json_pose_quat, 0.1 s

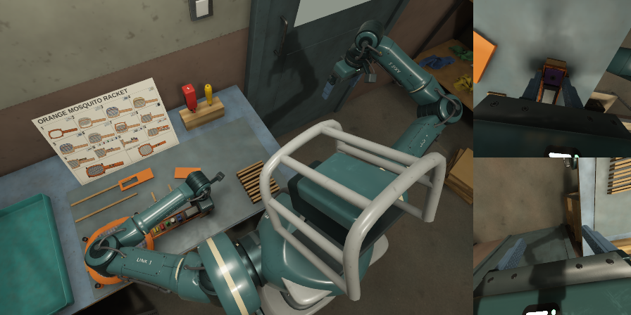R 382 -398 325, 0 0 -100, 0 100 0, 110. L 322 169 49, 0 0 -100, -100 1 0, 41. Base. Camera 28 225 989, 38 -25 -89, -48 -88 3
{"right": {"position": [0.382, -0.398, 0.325], "rotation": [0.000, 0.000, -1.000, 0.000], "gripper": 0.110}, "left": {"position": [0.322, 0.169, 0.049], "rotation": [0.000, -0.702, 0.712, -0.001], "gripper": 0.041}, "base": [0.000, 0.000, 0.000]}

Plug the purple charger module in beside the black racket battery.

{"right": {"position": [0.381, -0.398, 0.325]}, "left": {"position": [0.342, 0.185, 0.076], "rotation": [0.001, -0.702, 0.712, -0.001], "gripper": 0.059}}
